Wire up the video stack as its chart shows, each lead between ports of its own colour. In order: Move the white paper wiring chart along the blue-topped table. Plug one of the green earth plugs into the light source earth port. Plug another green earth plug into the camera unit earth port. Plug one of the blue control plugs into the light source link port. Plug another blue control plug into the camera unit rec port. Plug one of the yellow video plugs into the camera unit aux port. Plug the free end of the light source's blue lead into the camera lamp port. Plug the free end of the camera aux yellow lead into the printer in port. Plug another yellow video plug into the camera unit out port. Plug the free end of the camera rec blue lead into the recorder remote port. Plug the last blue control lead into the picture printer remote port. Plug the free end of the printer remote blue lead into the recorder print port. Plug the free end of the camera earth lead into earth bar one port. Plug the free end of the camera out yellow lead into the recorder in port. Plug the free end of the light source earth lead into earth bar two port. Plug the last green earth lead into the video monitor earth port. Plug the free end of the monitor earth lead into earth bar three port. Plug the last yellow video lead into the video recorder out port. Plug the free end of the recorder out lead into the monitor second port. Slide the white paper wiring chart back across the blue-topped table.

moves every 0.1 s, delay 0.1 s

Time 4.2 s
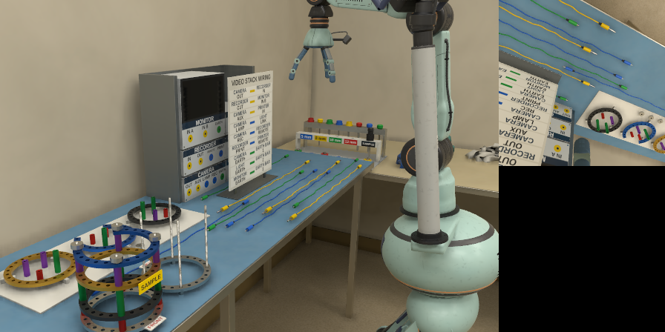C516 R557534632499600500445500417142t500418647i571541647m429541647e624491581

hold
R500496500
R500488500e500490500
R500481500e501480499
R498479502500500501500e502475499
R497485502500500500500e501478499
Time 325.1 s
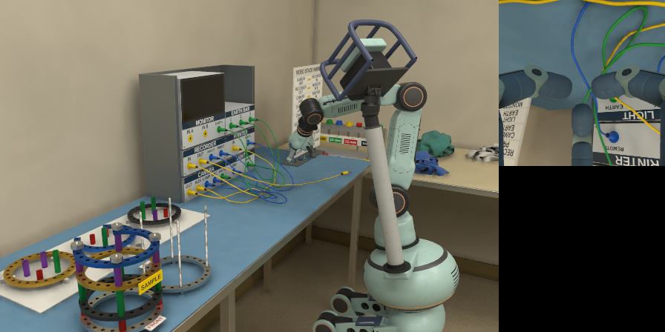C516 R549620696487584553401485498020t500483633i515509633m484509633e643555665

R544513534499483465500
R544512535496484464500
R544513535492486464500
R544514535488488467500
R546517536486491472500
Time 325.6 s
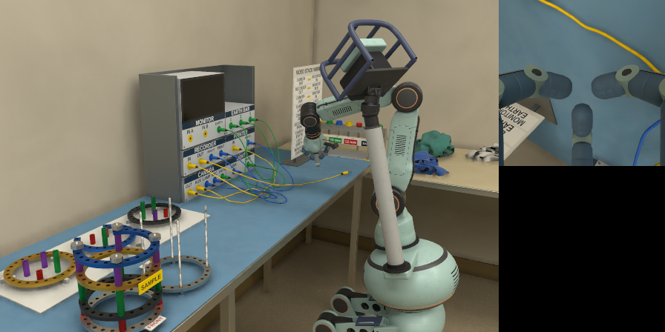C516 R574627714525584548417545466020t500483633i515509633m484509633e638554654

R544518536488494479500
R543520535491496486500
R539521531494497492500
R531518524
R523514518500500498500
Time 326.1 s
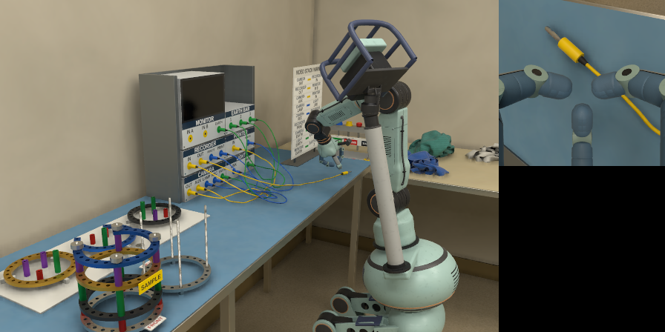C516 R597638732545581537437558448020t500483633i515509633m484509633e624554650

R512508510
hold
hold
hold
R503505503
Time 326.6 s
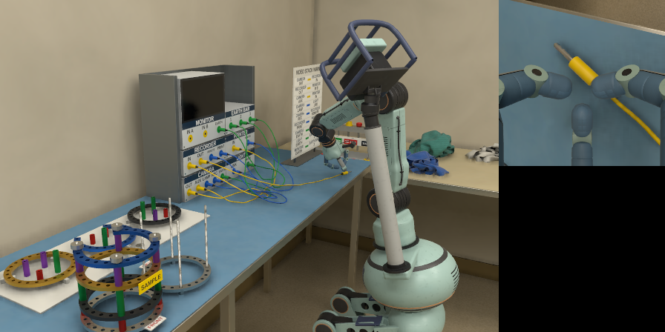C516 R602641736546581537438559449020t500483633i515509633m484509633e621554650

R506511505500501500500
R505514504
R504514503
R502512501
R501510500
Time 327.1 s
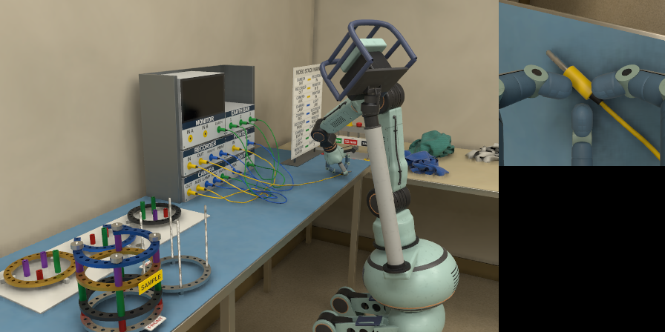C516 R604647738547581536437559449020t500483633i515509633m484509633e618554652

hold
R501503500m500501501
R501503500500501500500
Ri500501500
Ri500502500
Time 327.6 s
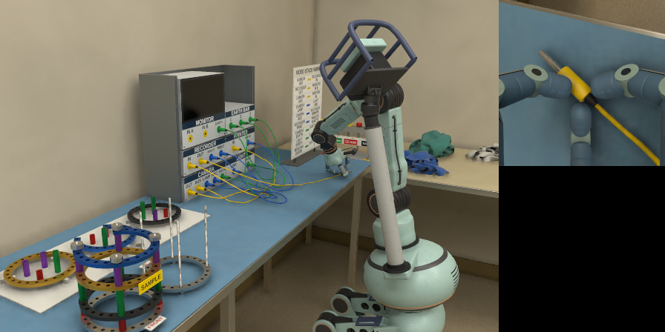C516 R604648738546581537436559450019t500482633i515507633m485508632e618554653

Rt500505500i495499500m504499501
hold
Rt500505500
Rt500499500i495498500m505498500
Rt500501499i497498498m503499498
